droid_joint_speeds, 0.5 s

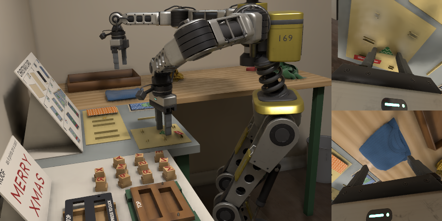R joints 92 15 -89 26 -91 93 -169, 628 -244 148, -1 0 -100, 0 -100 0, 110. L joints 90 65 -116 126 -106 70 -79, 329 254 16, 0 0 -100, 61 -80 0, 54. Torso joints 407. Base. Camera 100 1323 419, 19 -94 -30, -98 -19 -5

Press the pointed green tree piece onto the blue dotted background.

[0.00, -0.01, 0.00, -0.01, 0.00, 0.00, -0.01, 0.00, -0.02, -0.01, -0.01, -0.01, -0.02, -0.02, 0.00, 0.67, 0.000, 0.000, 0.000, 0.000]
